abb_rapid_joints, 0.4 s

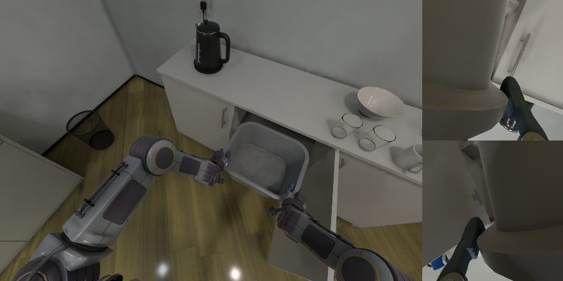R joints 98 2 21 85 21 49 10, 549 -164 685, 88 -6 -47, 15 97 17, 19. L joints 97 7 26 85 19 50 2, 550 160 687, 88 5 -47, -15 97 -17, 20. Torso joints 331. Base. Camera 219 35 1360, 45 27 -85, 51 -86 0
T_ROB_R: MoveAbsJ [98.3,2.2,20.6,84.8,20.6,49.1,10.3], vmax, fine, tool0;
T_ROB_R: g_MoveTo 19.3;
T_ROB_L: MoveAbsJ [97.0,6.8,26.0,84.9,18.9,50.2,2.1], vmax, fine, tool0;
T_ROB_L: g_MoveTo 19.5;
Set_torso [331.2];
Set_base [0.0,0.0,0.0];

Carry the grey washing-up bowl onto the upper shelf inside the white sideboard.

T_ROB_R: MoveAbsJ [98.0,2.0,20.1,84.4,20.0,49.3,10.2], vmax, fine, tool0;
T_ROB_R: g_MoveTo 0.0;
T_ROB_L: MoveAbsJ [96.9,6.6,24.7,84.9,16.6,50.8,1.0], vmax, fine, tool0;
T_ROB_L: g_MoveTo 0.2;
Set_torso [285.5];
Set_base [0.1,0.1,0.0];
